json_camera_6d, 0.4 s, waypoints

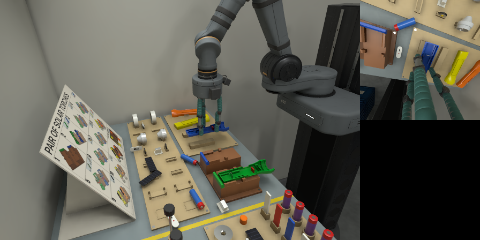R 101 29 872, 5 87 49, -97 -6 22, 54. Base. Camera 1324, -6 -88 -48
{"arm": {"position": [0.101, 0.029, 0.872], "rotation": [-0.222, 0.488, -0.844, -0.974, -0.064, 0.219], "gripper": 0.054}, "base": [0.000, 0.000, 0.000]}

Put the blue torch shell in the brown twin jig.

{"arm": {"position": [0.142, 0.061, 0.778], "rotation": [-0.222, 0.479, -0.849, -0.974, -0.062, 0.219], "gripper": 0.049}, "base": [0.000, 0.000, 0.000]}
